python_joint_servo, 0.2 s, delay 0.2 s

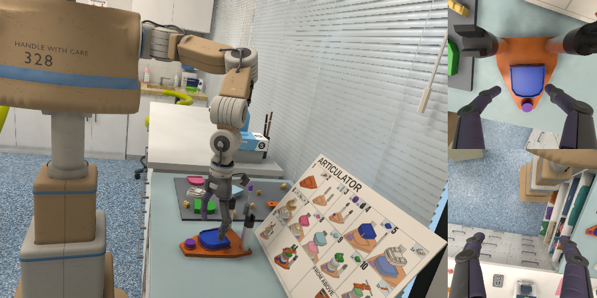R joints 143 28 -98 117 -84 49 89, 286 -197 424, 0 0 -100, 0 100 0, 126, tips 0 -74 146, 0 74 147. L joints 88 43 -119 79 -60 4 -41, 415 384 60, 0 0 -100, 98 18 0, 76, tips 0 47 146, 0 -45 147. Torso joints 674. Base. Camera 1106 102 509, -88 36 -30, 33 93 15
right.servo_j([2.487, 0.490, -1.709, 2.048, -1.468, 0.851, 1.547])
right.gripper.move(0.126)
right.move_thumb(0.000, -0.074, 0.146)
right.move_index(0.000, 0.074, 0.147)
left.servo_j([1.534, 0.742, -2.072, 1.383, -1.043, 0.065, -0.719])
left.gripper.move(0.076)
left.move_thumb(0.000, 0.047, 0.146)
left.move_index(0.000, -0.045, 0.147)
torso.move(0.674)
base.move(0.000, 0.000, 0.000)

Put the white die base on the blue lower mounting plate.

right.servo_j([2.486, 0.490, -1.709, 2.048, -1.467, 0.849, 1.547])
left.servo_j([1.608, 0.929, -2.023, 1.919, -1.161, -0.116, -0.198])
left.gripper.move(0.077)
left.move_index(0.000, -0.046, 0.147)
